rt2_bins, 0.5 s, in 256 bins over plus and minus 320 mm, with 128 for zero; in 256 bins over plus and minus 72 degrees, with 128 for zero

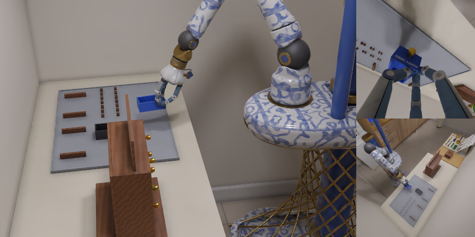R 514 -104 921, 43 5 -90, -11 99 0, 0, tips 0 -9 146, 5 5 145, -6 5 145. Base. Camera 634 1663 1871, -9 -86 -50, -99 12 -3

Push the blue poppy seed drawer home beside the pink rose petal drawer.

0 123 184 141 128 128 125 218 128 128 128 128 128 128 128 128 128 128 128 128
